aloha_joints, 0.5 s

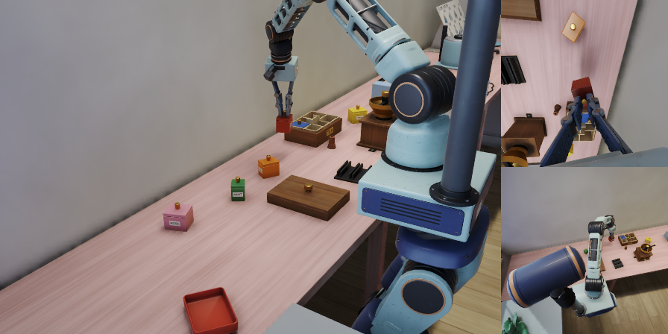R joints 19 49 -19 78 7 45 40, 561 -365 948, 7 -23 -97, 96 27 0, 12. Torso joints 400. Base. Camera -217 1052 1504, 49 -76 -43, -85 -53 -3
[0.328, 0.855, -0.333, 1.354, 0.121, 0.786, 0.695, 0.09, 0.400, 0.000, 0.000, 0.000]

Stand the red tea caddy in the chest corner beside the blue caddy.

[0.523, 1.053, -0.387, 0.956, 0.178, 1.006, 0.783, 0.00, 0.400, 0.000, 0.000, 0.000]
